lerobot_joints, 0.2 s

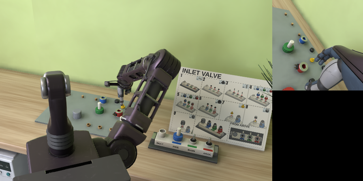R joints -31 139 7 103 87 -29 67, 533 -335 131, 0 -1 -100, 96 -27 0, 52, tips 13 7 105, 20 71 105, 5 72 105, -8 34 55, -18 32 50. Torso joints 658. Base. Camera -581 62 877, 79 -33 -51, -36 -93 5
{"j1.pos": -31.3, "j2.pos": 138.9, "j3.pos": 7.1, "j4.pos": 103.3, "j5.pos": 87.1, "j6.pos": -29.4, "j7.pos": 66.5, "grip.pos": 65, "thumb_x.pos": 12.6, "thumb_y.pos": 6.7, "thumb_z.pos": 104.6, "index_x.pos": 20.2, "index_y.pos": 71.5, "index_z.pos": 105.3, "middle_x.pos": 5.3, "middle_y.pos": 71.6, "middle_z.pos": 105.3, "ring_x.pos": -7.8, "ring_y.pos": 34.0, "ring_z.pos": 55.2, "little_x.pos": -17.8, "little_y.pos": 32.4, "little_z.pos": 49.6, "t1.pos": 658.5, "forward.pos": 0.0, "left.pos": 0.0, "turn_left.pos": 0.0}

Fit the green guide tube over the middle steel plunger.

{"j1.pos": -43.2, "j2.pos": 139.3, "j3.pos": 21.4, "j4.pos": 94.2, "j5.pos": 88.1, "j6.pos": -33.9, "j7.pos": 62.4, "grip.pos": 65, "thumb_x.pos": 12.0, "thumb_y.pos": 6.5, "thumb_z.pos": 104.8, "index_x.pos": 20.2, "index_y.pos": 71.3, "index_z.pos": 105.3, "middle_x.pos": 5.1, "middle_y.pos": 72.3, "middle_z.pos": 105.2, "ring_x.pos": -7.8, "ring_y.pos": 34.1, "ring_z.pos": 55.2, "little_x.pos": -18.1, "little_y.pos": 32.4, "little_z.pos": 49.4, "t1.pos": 657.6, "forward.pos": 0.0, "left.pos": 0.1, "turn_left.pos": 0.0}
